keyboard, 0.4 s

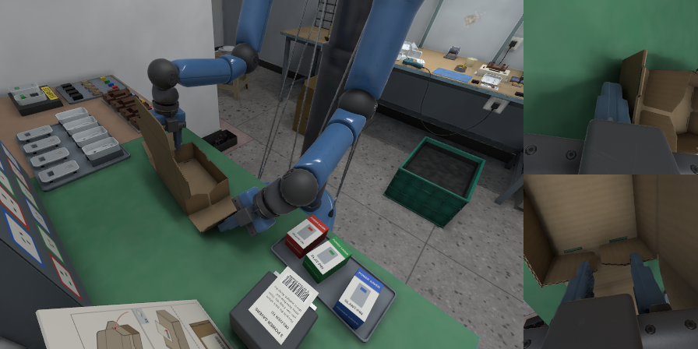R -264 464 613, -11 99 -8, -77 -14 -62, 44. L -59 499 353, -70 72 7, -52 -56 64, 0. Base. Camera 542, 4 67 74, 100 -6 0

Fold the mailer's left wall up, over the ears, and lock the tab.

L> a20 r47 w26 k12 l9 z30 B 0 0 -0.1
